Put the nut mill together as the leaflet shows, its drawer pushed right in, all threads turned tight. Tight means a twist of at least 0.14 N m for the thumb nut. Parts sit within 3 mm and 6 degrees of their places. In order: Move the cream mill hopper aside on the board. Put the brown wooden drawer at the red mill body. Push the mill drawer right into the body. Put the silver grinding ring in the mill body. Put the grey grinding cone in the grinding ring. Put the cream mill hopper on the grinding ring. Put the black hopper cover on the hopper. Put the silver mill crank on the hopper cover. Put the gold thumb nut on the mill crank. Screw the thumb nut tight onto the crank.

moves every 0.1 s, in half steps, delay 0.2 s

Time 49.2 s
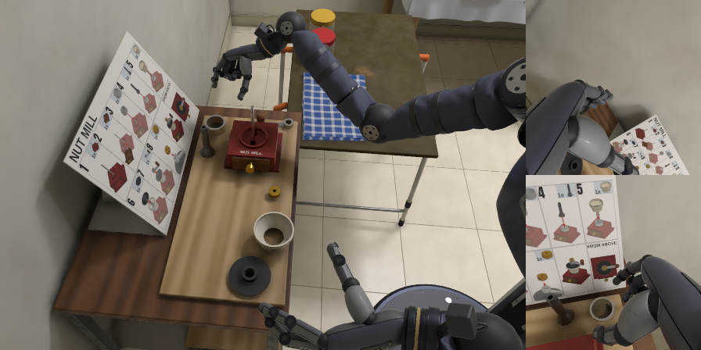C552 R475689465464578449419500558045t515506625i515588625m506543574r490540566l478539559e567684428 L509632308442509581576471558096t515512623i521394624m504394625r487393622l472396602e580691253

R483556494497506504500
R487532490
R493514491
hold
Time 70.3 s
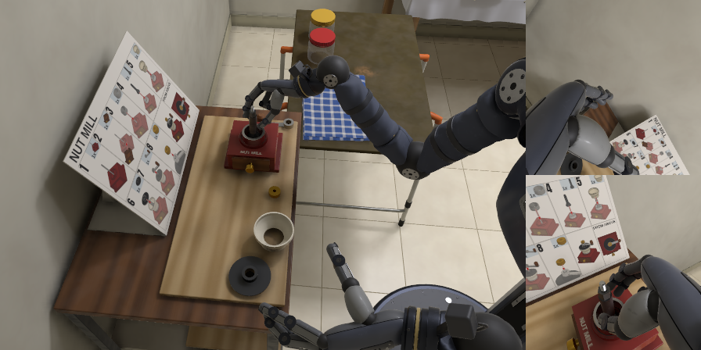C552 R494687438448576460437499578033t515523624i524571625m507570626r490541564l478539557e591704417 L509632308442509581576471558096t515512623i521394624m504394625r487393622l472396602e580692253

R516452514
R511464509
R509478505
hold
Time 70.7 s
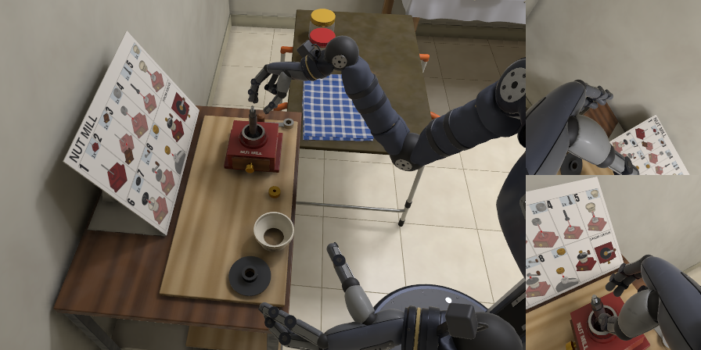C552 R497676442448576460437499578033t515523624i524571625m507570626r490540566l479539559e588701421 L509632308442509581576471558096t515512623i521394624m504394625r487393622l472396602e580692253

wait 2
Rt501499500i500502500m500500499
Rt500492501i498510502m499492495
Rt500479502i496522502m498478478
Rt500473500i494526500m499474459
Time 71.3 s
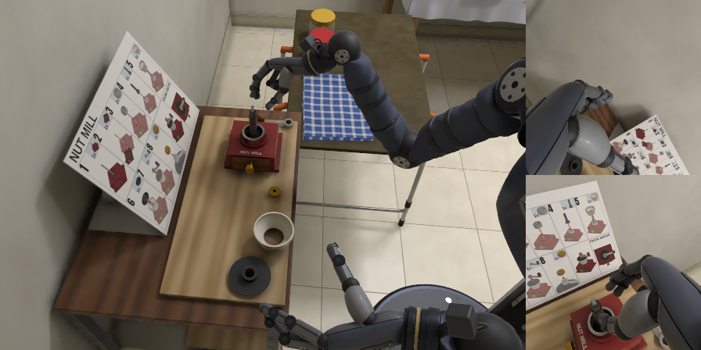C552 R498675442448576460437499578033t515523624i524571625m507570625r490540566l479539559e587700422 L509632308442509581576471558096t515512623i521394624m504394625r487393622l472396602e580692253

R500498500t500474497i494523496m502483461
Ri495513496
Rt500492498m500499491
Rm500500495
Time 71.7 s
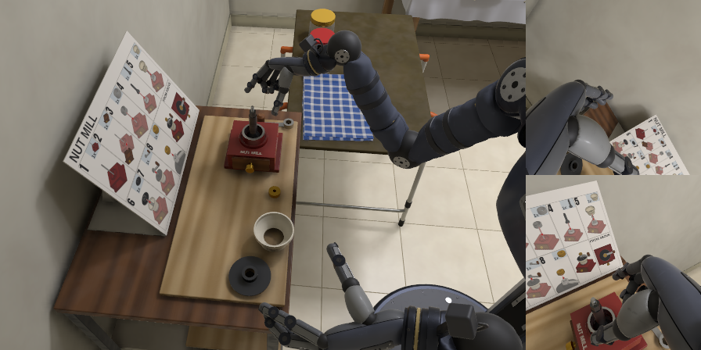C552 R498674442449576460437499578061t515496625i518600626m506543586r490540566l479539559e587700422 L509632308442509581576471558096t515512623i521394624m504394625r487393622l472396602e580692253

Rm500501496
hold
hold
hold
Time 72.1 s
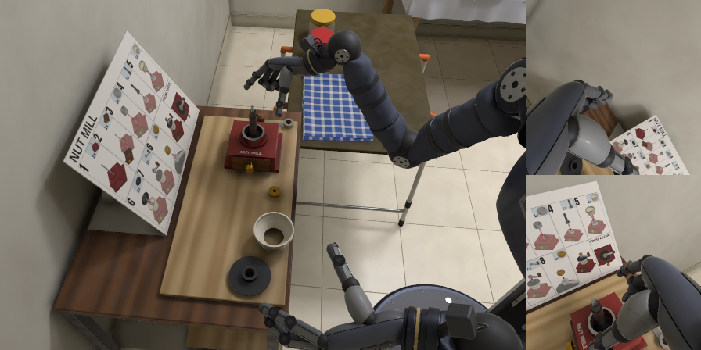C552 R498674442449576460437499578072t515488623i515606623m506543575r490540566l479539559e586700422 L509632308442509581576471558096t515512623i521394624m504394625r487393622l472396602e580692253

R500488498502500498500
R501474490503498496500
R505466463505494493500
R510466434507490491500
R513482410509490491500
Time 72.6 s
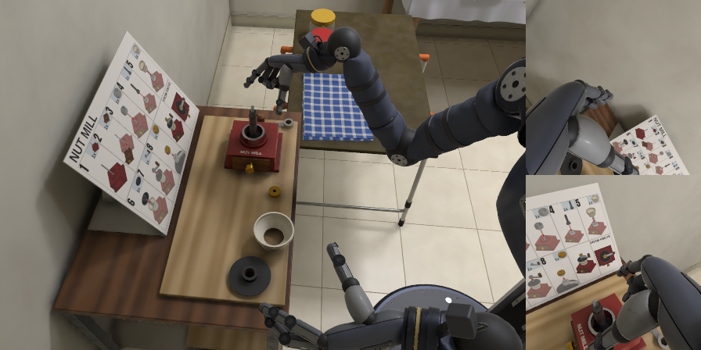C552 R498672441450577460437499577072t515488623i515606623m506543574r490540566l479539559e584699424 L509632308442509581576471558096t515512623i521394624m504394625r487393622l472396602e580692253

R515500397509492491500
R515516395507492491500
R513524397505492491500
R513532397505492493500
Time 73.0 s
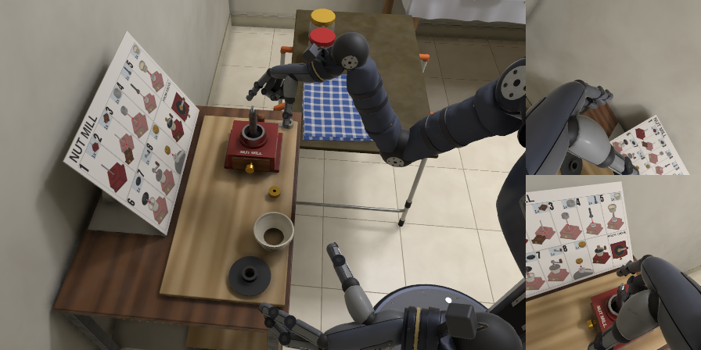C552 R501668423458582462432499573072t515488623i515606623m506543574r490540566l479539559e580698420 L509632308442509581576471558096t515512623i521394624m504394625r487393622l472396602e580692253

R513538399505492493500e514516466
R511544402505492493500e517510492
R508550406505492493500e517510494
R505562415507494493500e520514483
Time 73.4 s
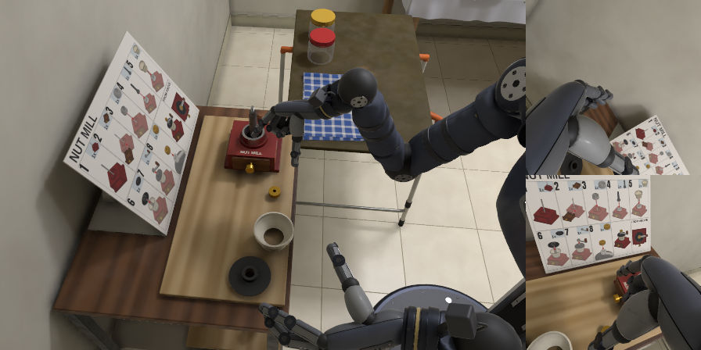C552 R504675400465586464428499569072t515488623i515606623m506543574r490540566l479539559e582701412 L509632308442509581576471558096t515512623i521394624m504394625r487393622l472396602e580692253

R502568421507494493500e518510496
R500570436503494496500e521508503
R496566454502496498500e526512499
R495550474
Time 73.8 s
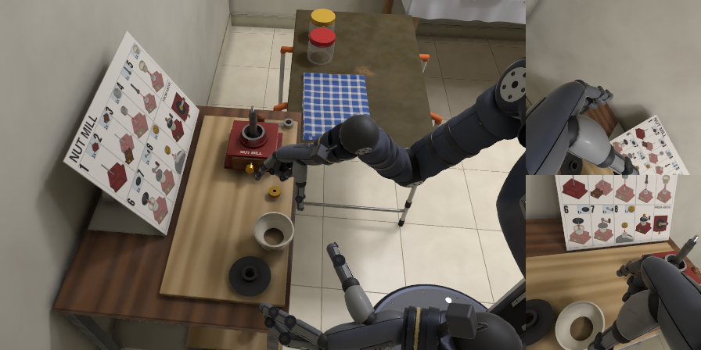C552 R505688381471590468425499566072t515488623i515606623m506543574r490540566l479539559e586704411 L509632308442509581576471558096t515512623i521394624m504394625r487393622l472396602e580692253

R496532488
R499516496
hold
hold
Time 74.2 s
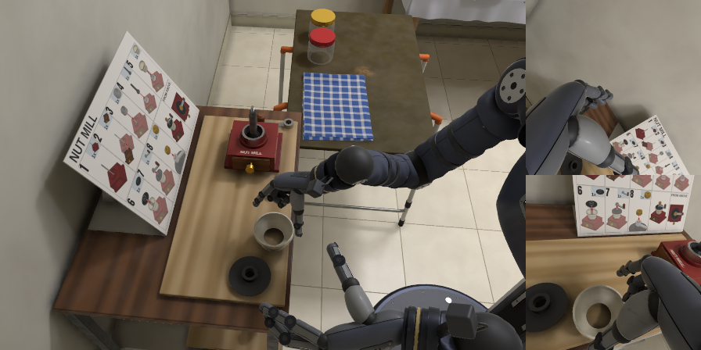C552 R505700374472591468424499565072t515488623i515606623m506543574r490540566l479539559e591706410 L509632308442509581576471558096t515512623i521394624m504394625r487393622l472396602e580691253

hold
hold
hold
R500500500
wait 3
R498508498
R496518497
R495526495
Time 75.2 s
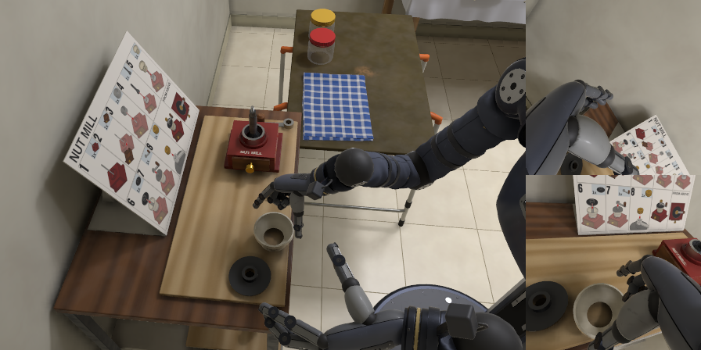C552 R505700374472590468424500564072t515488623i515606623m506543574r490540566l479539559e591706410 L509632308442509581576471558096t515512623i521394624m504394625r487393622l472396602e580692253

R495532493t500504501i500490502
R495528495t500512501i500489502
R498520496t500508501i500491501
R498510498t500506500i500494500
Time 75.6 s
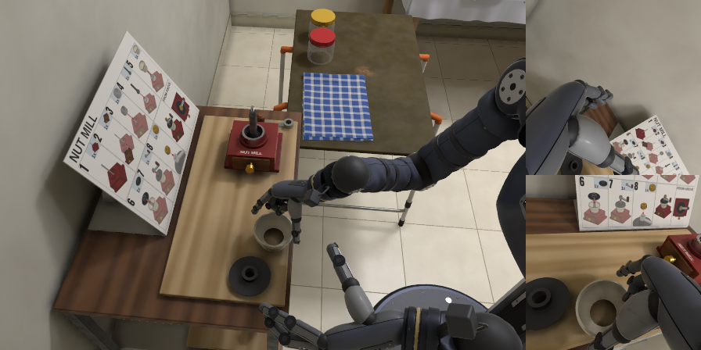C552 R503706373472590468424500564070t515489623i515603624m506543574r490540566l479539559e593707410 L509632308442509581576471558096t515512623i521394624m504394625r487393622l472396602e580691253

Rt500503501i500495501r500500499
R500502500t500508502i500491502m500500497r500500497l500501498
Rt500509502i500490502l501500497
Rt500511501i500489501m500500497r500500497l501500497
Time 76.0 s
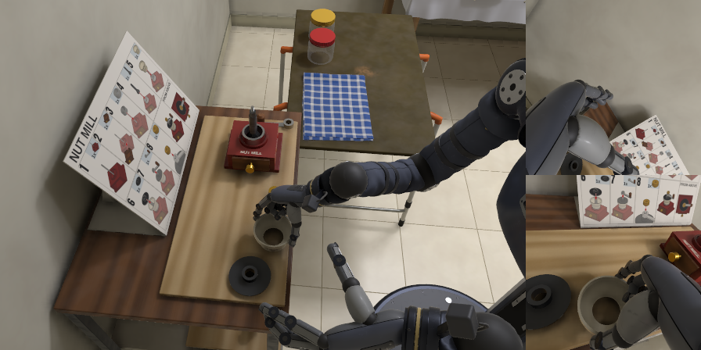C552 R503708373472590468424499564060t515495624i515596625m506543574r490540566l479539559e594707409 L509632308442509581576471558096t515512623i521394624m504394625r487393622l472396602e580691253

Rm500500497r500500497l501501497
Rt500510501m500500497r500500497l500500498
Rm500500497r500500497l500500498
R500500500m500500497r500501497l500500498
R500490500
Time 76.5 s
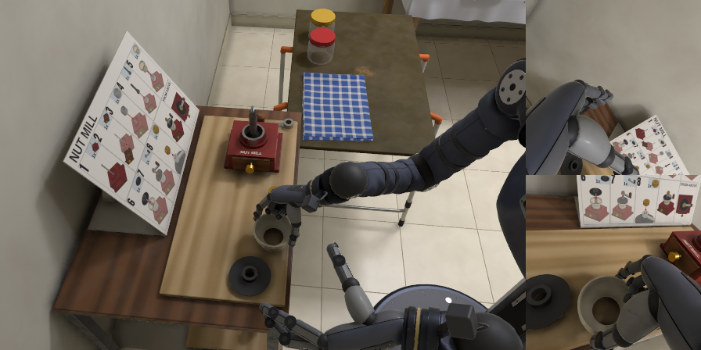C552 R503708373472590468424499564059t515495624i515595625m506544569r490540561l479540555e594707409 L509632308442509581576471558096t515512623i521394624m504394625r487393622l472396602e580692253

R500474502m500500497r500501497l500501498
R499450508
R496430515m500501497r500501498l500501499e456482504
R494416529
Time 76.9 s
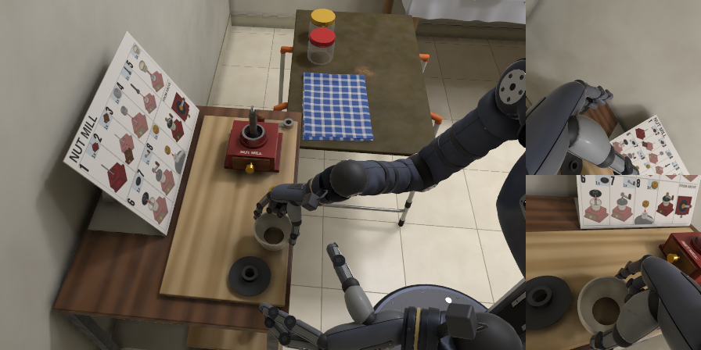C552 R503706373472591468424500564059t515495624i515595625m506544566r490541558l479540552e593707409 L509632308442509581576471558096t515512623i521394624m504394625r487393622l472396602e580692253

R493410541500498498500
R491412554m500501499r499501499l500501499
R490420562500498500500
R489428570
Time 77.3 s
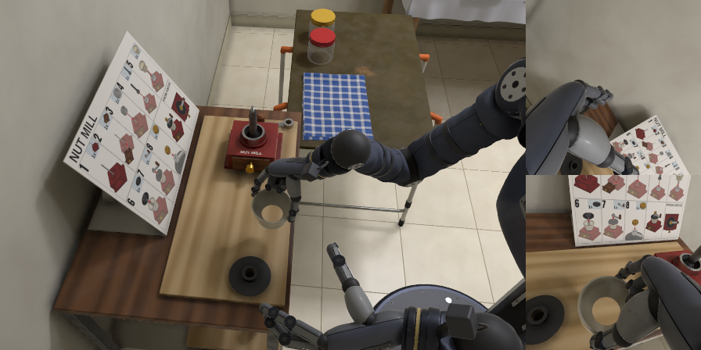C552 R502689379473591467423500564060t515495624i515595625m506545563r490542556l478541551e583702411 L509632308442509581576471558096t515512623i521394624m504394625r487393622l472396602e580692253

R488432576500498500500
R484440583e470462546
R485448587500498500500
R486454591
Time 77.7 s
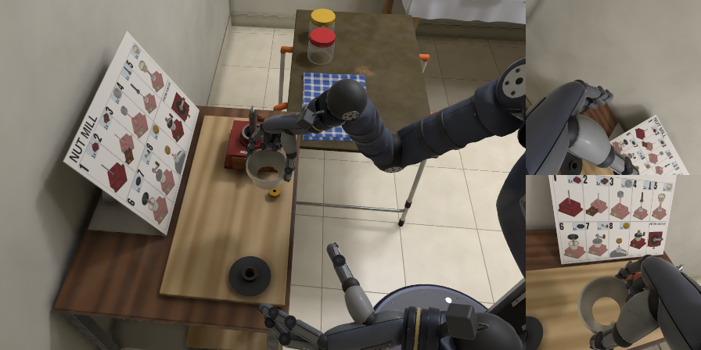C552 R499672394473590467422500563060t515495624i515595625m506545562r490543556l478542550e573694417 L509632308442509581576471558096t515512623i521394624m504394625r487393622l472396602e580692253

R484462593500498500500
R484472597
R484480597502498502500
R484492595
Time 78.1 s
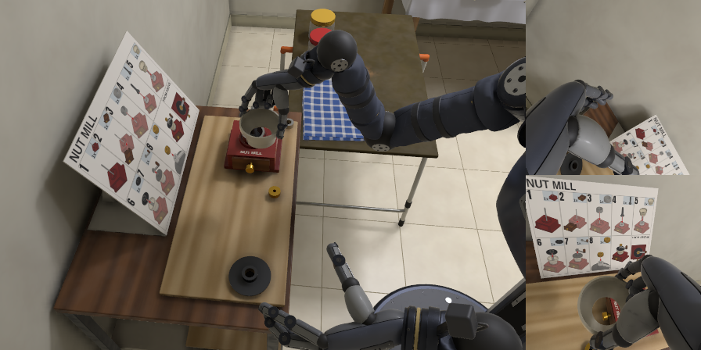C552 R496662414474591466421500562060t515495624i515595625m506545562r490543556l478542550e569687427 L509632308442509581576471558096t515512623i521394624m504394625r487393622l472396602e580692253

R485506587500498500500
R491530558
R495548527
R499562508
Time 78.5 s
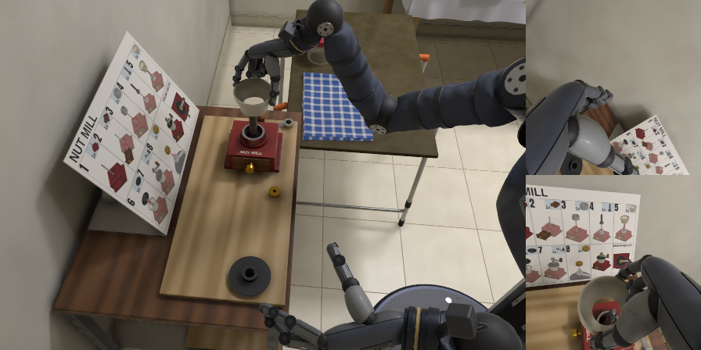C552 R493660434475591466420500560060t515495624i515595625m506545562r490543556l478542550e571682436 L509632308442509581576471558096t515512623i521394624m504394625r487393622l472396602e580692253

R500570500
R500570498
R500564500
R502548500
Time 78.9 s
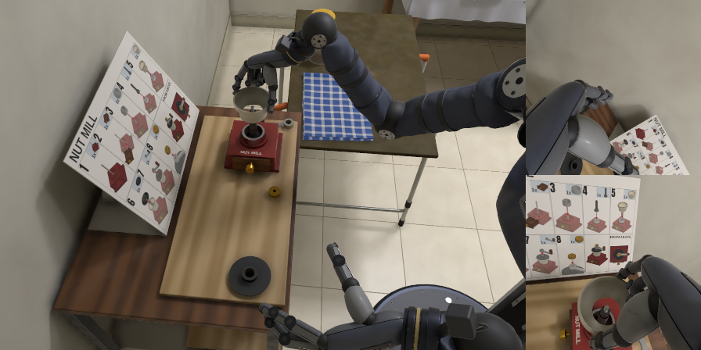C552 R492673438475591466420500560060t515495624i515595625m506545562r490543556l478542550e578689435 L509632308442509581576471558096t515512623i521394624m504394625r487393622l472396602e580692253

R502530500
R500514500
Rt499510502i501490502
hold
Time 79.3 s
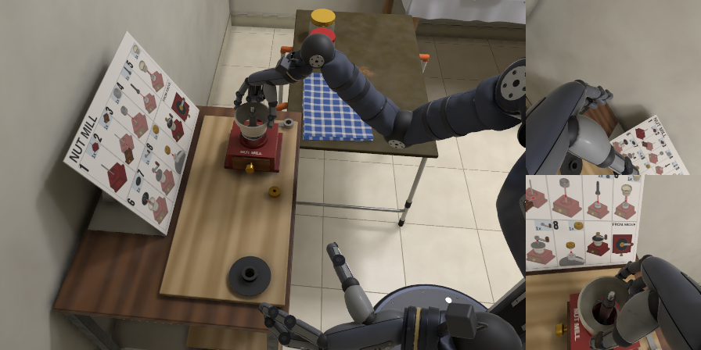C552 R492684438475591466420500560060t515495624i515595625m506545562r490543556l478542550e584694433 L509632308442509581576471558096t515512623i521394624m504394625r487393622l472396602e580692253

hold
R500504498500500502500
R500508498
R502510498
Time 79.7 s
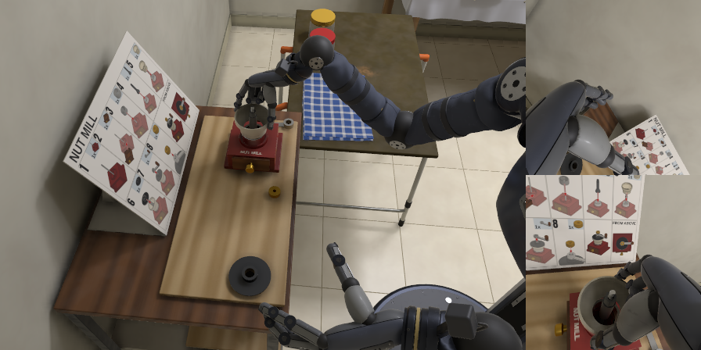C552 R492685438475591466420500560060t514495624i515595626m506545562r490543556l478542550e584694433 L509632308442509581576471558096t515512623i521394624m504394625r487393622l472396602e580692253

R502512500
R500512500
R500510500
R500508500
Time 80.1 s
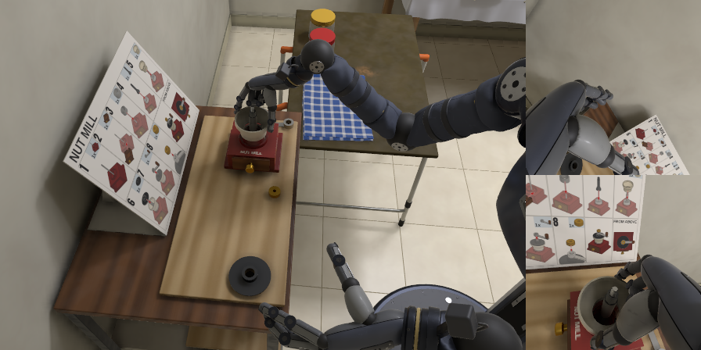C552 R492687438474590466420499560060t514495624i515595626m506545562r490543556l478542550e586695432 L509632308442509581576471558096t515512623i521394624m504394625r487393622l472396602e580692253

R500508500t501511502i500490501
hold
hold
hold
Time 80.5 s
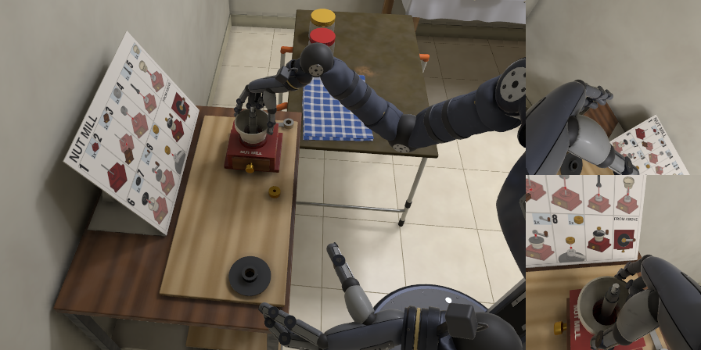C552 R492689438474590466420499560060t514495624i515595626m506545562r490543556l478542550e587696432 L509632308442509581576471558096t515512623i521394624m504394625r487393622l472396602e580692253

Rt501508501i500492501
Rt500503500i500497500
Rt500499500i500501500
Rt500498500i500502500
Rt500497500i500503500
Rt500497499i500504500
Rt500496499i500507499m500499505r500499504l500499504
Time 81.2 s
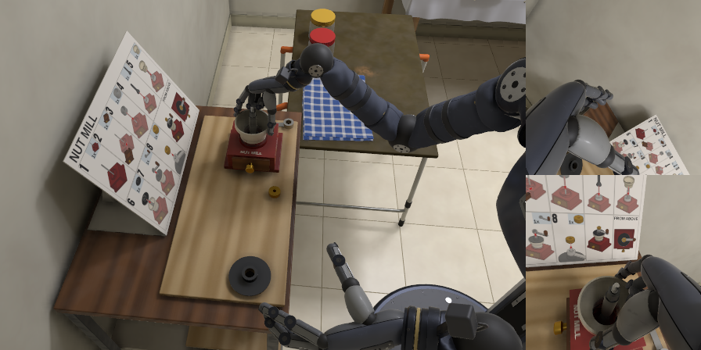C552 R492689438474590466420499560063t514493624i515597625m506545562r490543556l478542550e587696432 L509632308442509581576471558096t515512623i521394624m504394625r487393622l472396602e580692253

Rm500498507r500499503l500499503
R502492502m500498507r500498506l501498505
R507482505t501499500m500500506r500499504l501499502
R510466513m500500505l501498503
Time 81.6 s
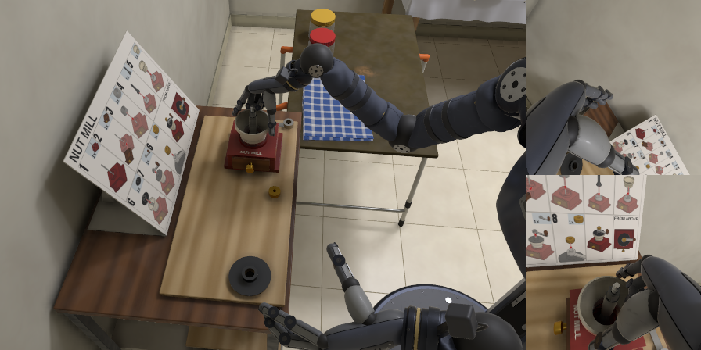C552 R492689438474590466420499560070t514489623i515603624m506544567r490542558l478541553e587696432 L509632308442509581576471558096t515512623i521394624m504394625r487393622l472396602e580692253

R514454518r500500502l501499503
R514448518r500500502
R514452516r500500502
R510464513r500500502l500500501
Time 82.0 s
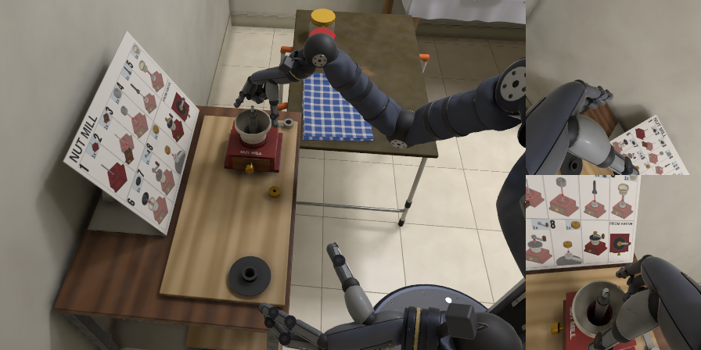C552 R494682440474590466420499560071t515488623i515603624m506543574r490541563l479538557e585694434 L509632308442509581576471558096t515512623i521394624m504394625r487393622l472396602e580692253

R505478509
Rl500501501
Rr500500501
hold
